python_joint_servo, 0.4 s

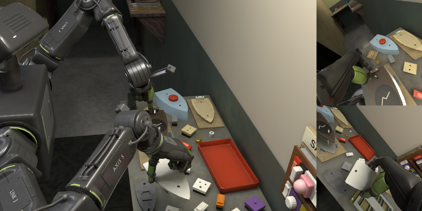R joints 124 69 -102 126 88 -69 40, 417 -225 153, 0 0 -100, 94 34 0, 77, tips 14 0 125, 24 92 125, 6 91 125, -10 43 56, -22 42 51. L joints 139 12 -131 111 112 -86 168, 425 136 114, 20 -5 -98, -2 -100 4, 0, tips 15 -36 125, 16 -56 126, 7 -45 63, -10 -43 56, -22 -42 51. Torso joints 271. Base. Camera 271 -856 782, 15 82 -55, 99 -16 3
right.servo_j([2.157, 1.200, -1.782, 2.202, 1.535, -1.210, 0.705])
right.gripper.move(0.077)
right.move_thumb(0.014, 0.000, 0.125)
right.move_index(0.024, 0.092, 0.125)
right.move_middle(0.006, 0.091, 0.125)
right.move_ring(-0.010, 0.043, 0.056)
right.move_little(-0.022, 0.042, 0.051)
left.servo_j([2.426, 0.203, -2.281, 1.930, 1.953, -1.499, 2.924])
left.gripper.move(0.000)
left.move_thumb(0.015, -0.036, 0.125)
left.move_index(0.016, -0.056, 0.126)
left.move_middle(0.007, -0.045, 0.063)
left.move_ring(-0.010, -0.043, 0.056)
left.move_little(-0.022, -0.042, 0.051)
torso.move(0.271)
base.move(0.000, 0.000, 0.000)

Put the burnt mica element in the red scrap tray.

right.servo_j([2.157, 1.201, -1.783, 2.202, 1.535, -1.210, 0.704])
right.gripper.move(0.062)
right.move_thumb(0.015, 0.021, 0.125)
right.move_index(0.023, 0.080, 0.125)
right.move_middle(0.006, 0.081, 0.124)
right.move_little(-0.021, 0.041, 0.051)
left.servo_j([2.462, 0.266, -2.208, 1.902, 1.975, -1.587, 2.868])
left.move_thumb(0.017, -0.056, 0.117)
left.move_index(0.019, -0.038, 0.119)
left.move_middle(0.007, -0.045, 0.062)
left.move_ring(-0.011, -0.043, 0.056)
left.move_little(-0.021, -0.042, 0.051)
